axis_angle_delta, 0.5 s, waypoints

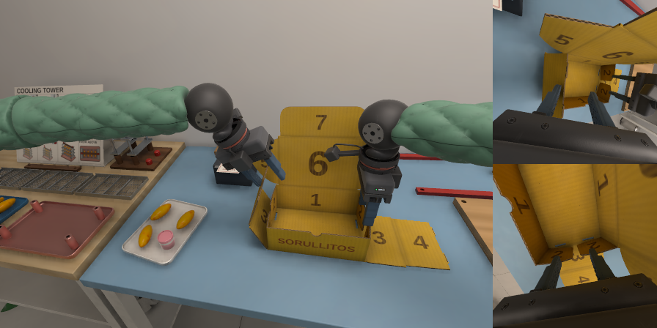R 776 -234 888, 2 0 -100, 100 8 2, 53. L 756 -20 965, 25 -43 -87, -4 -90 44, 52. Camera 304 -143 1310, 78 30 -55, 30 -95 -9

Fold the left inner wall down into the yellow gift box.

right position: -0.1 0.0 -1.6; rotation: 0.03 0.98 -0.22 1.1; gripper: 5.5
left position: 0.3 12.0 -1.6; rotation: -0.65 -0.73 -0.22 8.4
